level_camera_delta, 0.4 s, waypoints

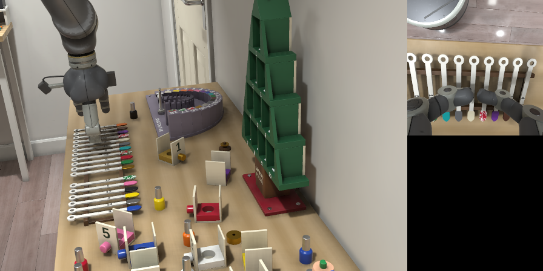R -283 481 1097, -1 100 6, -20 -6 98, 5, tips 0 -15 158, 30 125 157, 0 13 160, -30 124 157. Camera 513, -2 41 91, 100 6 0

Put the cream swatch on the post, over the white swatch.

R499517499500501500502t500498501i500499501m500500500r500500501
